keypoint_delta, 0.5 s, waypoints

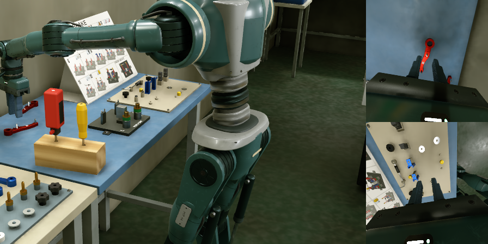R -50 588 2021, 0 100 -1, 93 0 -37, 24. L -517 673 1625, 0 100 -1, -77 0 63, 28. Base. Camera 734, 2 39 92, 100 -4 0

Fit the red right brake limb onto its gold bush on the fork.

R500500499499499501499499501 L501554500500499501500500500 B500500500
